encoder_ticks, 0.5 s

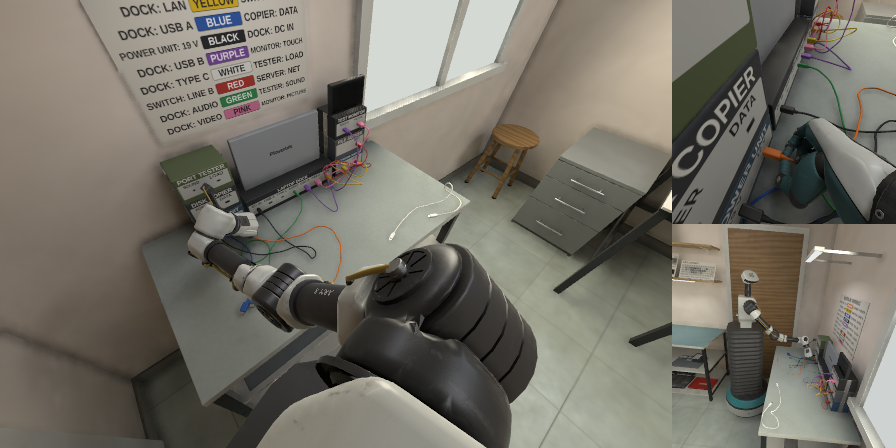R joints 38 3 45 -31 -68 129, 621 -362 821, 55 4 -84, -31 -92 -25, 0, tips 17 39 104, 19 55 107, 7 44 66, -10 40 59, -22 41 53. Torso joints 396. Base. Head -56 48. Camera 43 -69 1496, 36 -55 -75, -83 -56 1
2476,2085,2563,1696,1279,3515,0,17,39,104,19,55,107,7,44,66,-10,40,59,-22,41,53,396,0,0,2048,1410,2596

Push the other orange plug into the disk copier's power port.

2453,2088,2638,1710,1233,3483,7,18,31,107,18,63,108,6,44,74,-10,40,66,-21,39,59,396,0,0,2048,1411,2596
